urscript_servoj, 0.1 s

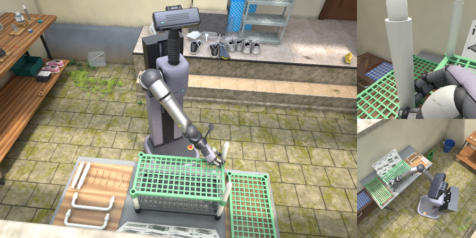R joints 137 12 19 96 -38 8 71, 626 -11 228, 20 72 -66, 95 -30 -3, 16, tips 13 24 105, 20 53 106, 5 52 105, -8 36 47. Torso joints 690. Base. Camera 1104 -473 1196, -61 29 -74, 42 91 2
servoj([2.3864, 0.2135, 0.3313, 1.6677, -0.6661, 0.1478, 1.2433])
rq_move(205)
set_thumb([0.013, 0.024, 0.105])
set_index([0.020, 0.053, 0.106])
set_middle([0.005, 0.052, 0.105])
set_ring([-0.008, 0.036, 0.047])
set_torso([0.690])
set_base([0.000, 0.000, 0.0000])

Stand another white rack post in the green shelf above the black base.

servoj([2.3926, 0.1900, 0.3155, 1.6706, -0.6482, 0.1551, 1.2492])
rq_move(249)
set_thumb([0.013, 0.025, 0.105])
set_index([0.019, 0.053, 0.106])
set_base([0.000, 0.000, 0.0002])
